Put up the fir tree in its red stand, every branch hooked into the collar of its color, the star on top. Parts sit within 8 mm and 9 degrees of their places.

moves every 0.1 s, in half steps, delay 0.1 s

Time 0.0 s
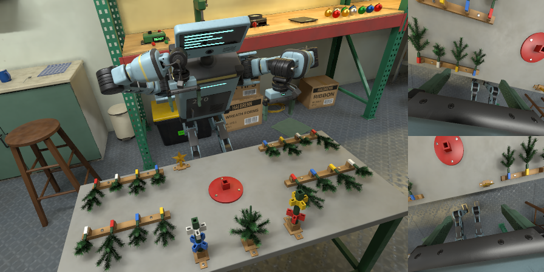C534 R470615480500600500403500475110e395579485 L569633474500600500403500474110e616590534

hold
R500496500e502504496 L500496500e500506497
R500484500e506510488 L500484500e502514493
R500470500e509506485 L500470500e500512490
R500458500e511498486 L500458500e497504490
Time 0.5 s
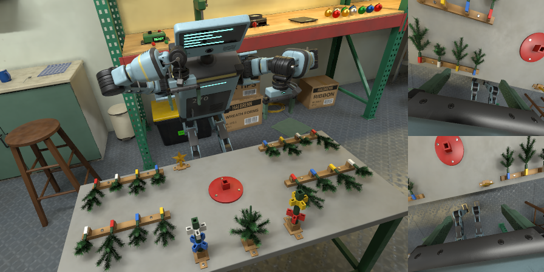C534 R470613480501600500403500475110e396580484 L569630474500600500403500474110e616591533

R500452503499500498500e511488488 L501450502499500498500e494496489
R501454502e509480492 L500452500e495486494
R500456500e509474495 L500456500e493478495
R500454500e509472498 L500456500e495476497
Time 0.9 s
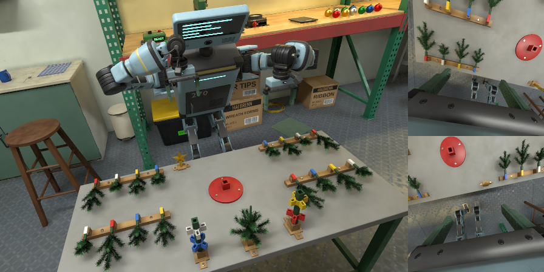C534 R470602480501600499403501475110e398577481 L569619474500600500403500474110e615590531

R500460500e509474498 L500460500e495478497
R500464500e506474498 L500462500e493480498
R500460500498500501500e506470501 L500458500e492476499
R500462500e507472499 L500462500e494476499
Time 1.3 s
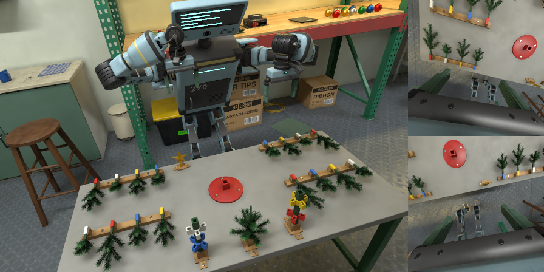C534 R470593480501600499403501475110e400571481 L569610474500600500403500474110e614585531

R500462500e506474501 L500462500e492478499
R499460498e506474501 L500462500e490478498
R502466499e506480501 L500470500e489482499
R502480499503500500500e503482500 L502480499e493482504
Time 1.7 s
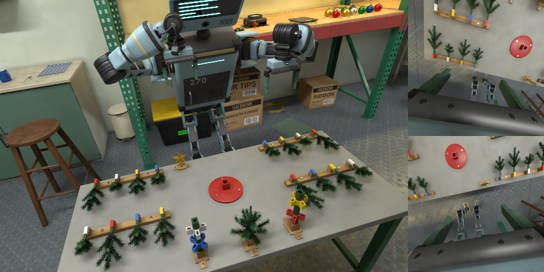C534 R470584480501600498403500475110e401565481 L569601474500600500403500474110e612579530

Re498496501 L500494497501500502500
R500502497 L499504498
L500504500
R500496500
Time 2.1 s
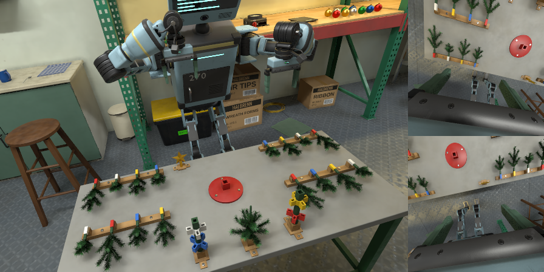C534 R470583480500600500403500475110e402564481 L569601474500600501403500474110e611578531

hold
hold
B505498500
B515494499
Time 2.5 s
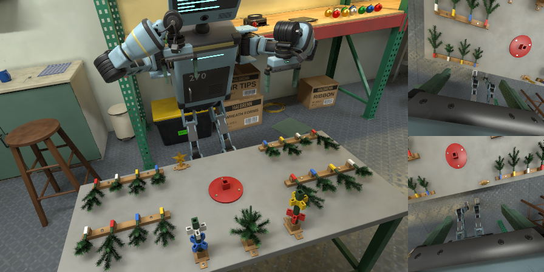C534 R470583480500600499403500475110e402564481 L569600474500600500403500474110e611577531

B528488498
B540483497
B548480497
B553477497
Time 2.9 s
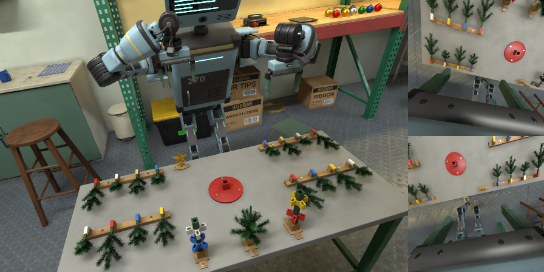C534 R467583466500600499403500476110e399563469 L566600459500600500403500475110e609577518

B555476497
B555477497
B551479497
B544481497
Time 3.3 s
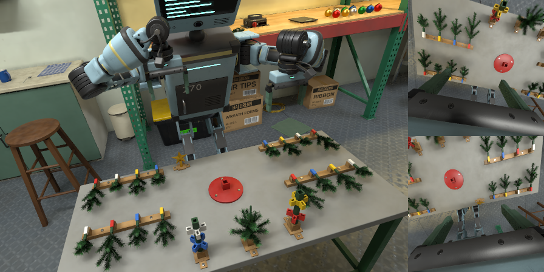C534 R462583439500600500403500477110e395563444 L561600431500600500403500476110e604577491

B535485498
B523490498
B511496499
hold
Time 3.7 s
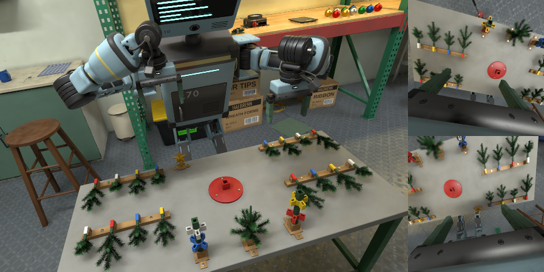C534 R459583424500600500403500477110e391563428 L558600415500600501403500476110e601577473

hold
hold
hold
hold
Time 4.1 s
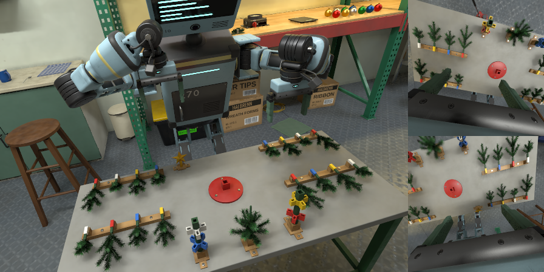C534 R459583425500600499403500477110e391563427 L559600417500600500403500476110e601577472

hold
hold
hold
hold
L501512486500500500460e500494500
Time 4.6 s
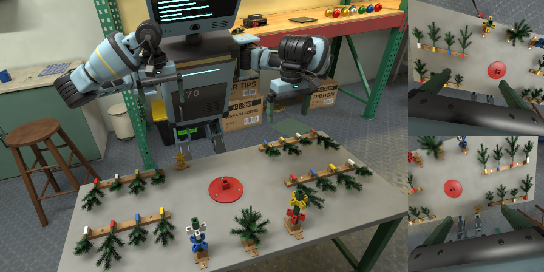C534 R459583425500600499403500477110e391563427 L558600417500600500403500476110e601577472

L503528472497500500460e499488498
L504552451493500498460e496482498
L507572430490500498460e489488493
L509586416486500496462e480512482
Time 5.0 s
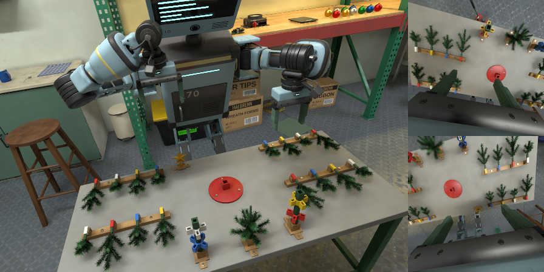C534 R459582425500600499403500477110e391563427 L559606410500600498403500476076e601575472

L511594409483500495500e474534475
L511592403481500495500e466546471
L511584403478500495500e462550472
L510576420481500495500e465542477
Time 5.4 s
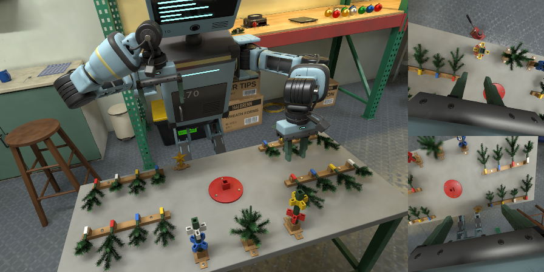C534 R459583425500600499403500477110e391563427 L561626391504599487403500476038e594580466

L506570441486500496500
L502550465490500498500
L501534486494500499500
L502516496
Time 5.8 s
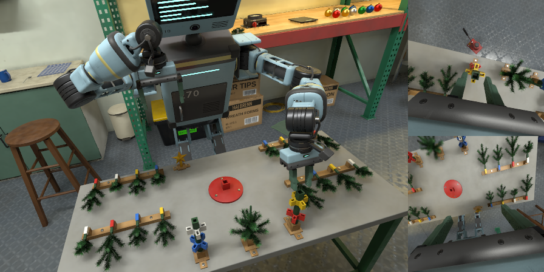C534 R459583425500600499403500477110e391563427 L562640377506597476403500476038e588588462

L500506500
hold
hold
hold
L500504500
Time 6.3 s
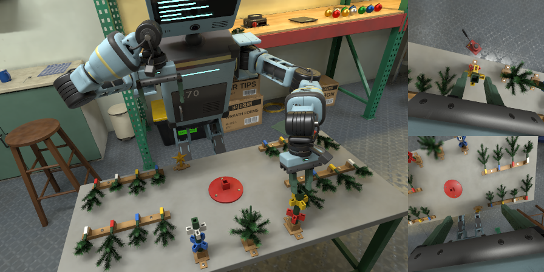C534 R459583425500600499403500477110e391563427 L562642377506597475403500476038e588589462

L502510499
L502512499
L500512500
L500512500
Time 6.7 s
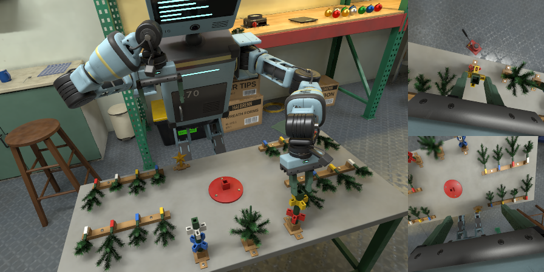C534 R459583425500600499403500477110e391563427 L563644377506597475403500476038e587590462

L500512500
L500510500
L500510500
L500512500
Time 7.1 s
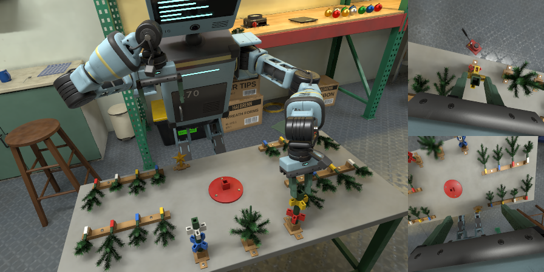C534 R459583425500600499403500477110e391563427 L563647377506597475403500476038e587592462

L500512500499500498500
L500510500
L500510500
L500512500
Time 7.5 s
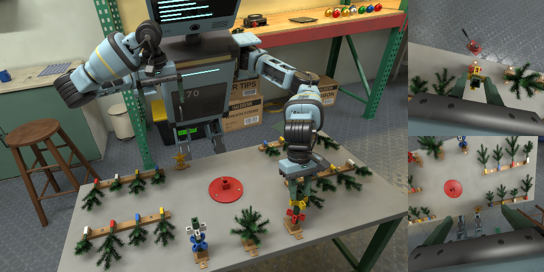C534 R459583425500600499403500477110e391563427 L563649377507597475403501476038e587593462

L500510500
hold
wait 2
L500500500500500500462
hold
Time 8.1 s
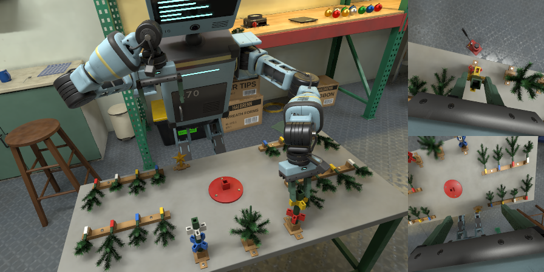C534 R459583425500600499403500477110e391563427 L563651377507597475403501476038e587594462

hold
hold
hold
hold
R496506498500500500460 L500496500
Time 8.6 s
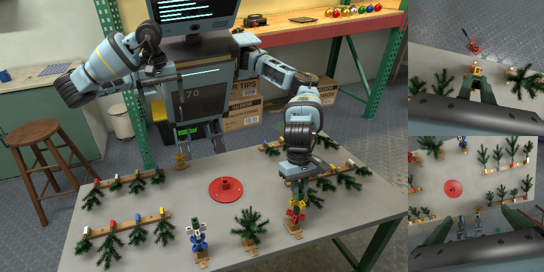C534 R459583425500600499403500477110e391563427 L563651377507597475403501476019e587594462

R487520490500500500460e479496509 L500486500
R472542479500500500460e454496519 L500472500
R455566467503500500460e434496533 L500456500e503488500
R442586457503500500460e428502538 L492448506e507470499
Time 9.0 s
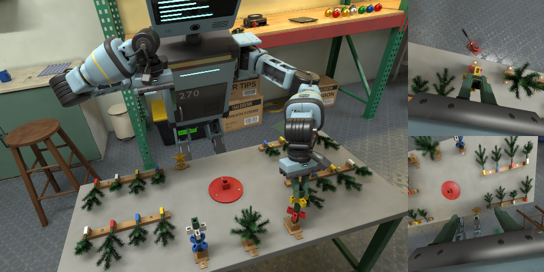C534 R455589421500600500403500477073e386563429 L563647377507597475403501476019e587592462

R435596452503500500462e435524535 L475448520
R431598450506500501500e449544526 L450458540
R433600449507500502500e456550523 L424482562
R433600449507500502500e465546521 L410498576
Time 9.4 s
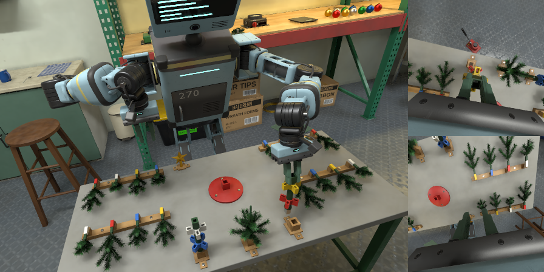C534 R440611411499600504403500477028e372568437 L555637383507596475403501476019e590587463

R430596449507500502500 L404502581
R430596449508500501500 L401502581501498502500
R430598449510500502500 L401500581
R430596446508500504500 L402496580
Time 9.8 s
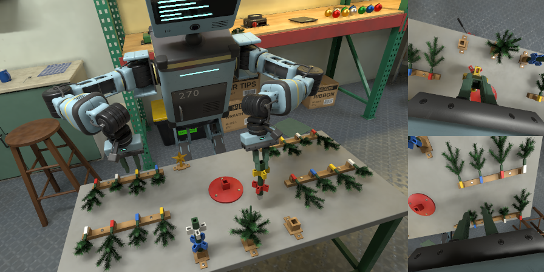C534 R424633400498599511403501477028e365578441 L534637401507597475403500475019e591588464

R430596446508500504500 L401492578e465500477
R431596448510500502500 L407492573e459498474
R433596449511500504500 L423496563500500500500e461500478
R439592454510500502500 L443502547
